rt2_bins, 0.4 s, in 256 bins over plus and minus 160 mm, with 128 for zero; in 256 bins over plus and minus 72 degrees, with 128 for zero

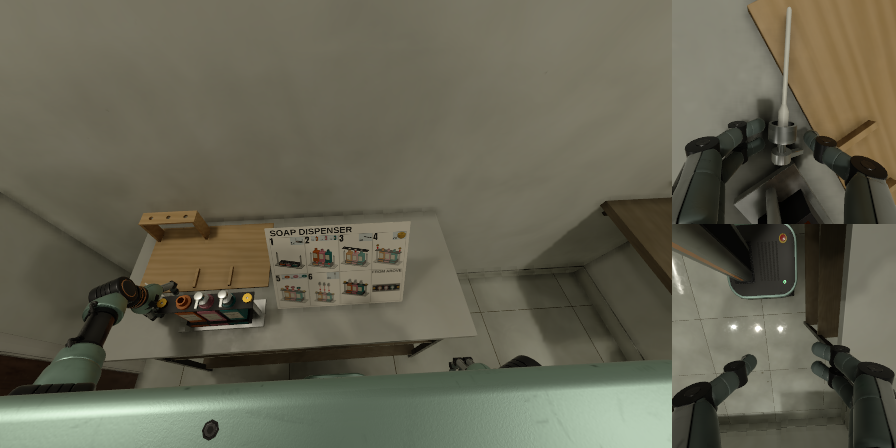R 129 -303 958, 0 0 -100, 100 0 0, 60, tips 0 -39 145, 12 38 146, -12 38 146. L 422 535 831, 25 2 -97, 83 -52 20, 42, tips 0 30 145, 12 -29 147, -12 -29 147. Base. Camera 122 -3 1685, 56 -3 -83, -5 -100 0

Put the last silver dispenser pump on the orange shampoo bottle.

0 128 128 128 128 128 128 133 128 128 128 128 128 128 128 128 128 129 128 123 128 128 128 170 128 128 128 128 128 128 128 128 128 128 128 128
